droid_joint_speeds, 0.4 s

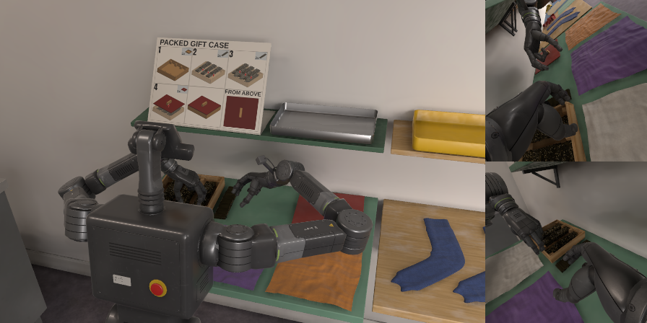R joints 88 57 -73 109 113 -50 23, 474 -93 881, -40 57 -72, 83 56 -2, 63, tips 15 7 124, 24 86 125, 7 86 125, -10 40 66, -21 39 60. L joints 77 43 -53 116 87 -77 -12, 455 88 848, 3 0 -100, -23 97 -1, 50, tips 15 -14 125, 24 -79 125, 6 -79 126, -10 -40 66, -21 -39 59. Torso joints 152. Base. Camera -766 -547 1788, 82 29 -50, 31 -95 -5

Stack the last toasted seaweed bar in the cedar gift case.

[-0.04, 0.16, 0.00, 0.07, 0.11, 0.13, 0.52, 0.34, 0.000, 0.000, 0.000, 0.000, 0.000, 0.000, 0.000, 0.000, 0.000, 0.000, 0.000, 0.000, 0.000, 0.000, 0.000, 0.07, -0.26, -0.14, -0.21, 0.00, 0.00, -0.14, 0.48, 0.000, 0.000, 0.000, 0.000, 0.000, 0.000, 0.000, 0.000, 0.000, 0.000, 0.000, 0.000, 0.000, 0.000, 0.000, -0.001, 0.000, 0.000, 0.000]
